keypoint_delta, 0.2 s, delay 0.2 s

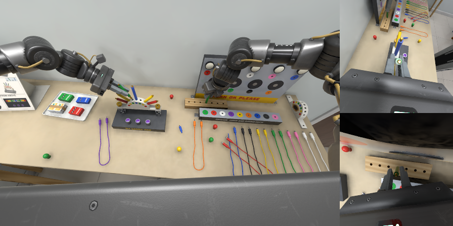R 204 550 459, -7 97 25, 96 0 28, 20. L -190 441 389, 77 64 -6, -8 0 -100, 11. Base. Camera 640, 0 84 54, 100 0 0

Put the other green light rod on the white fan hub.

R500530500519500506481500495 L504512499501500512499500490 B500500500
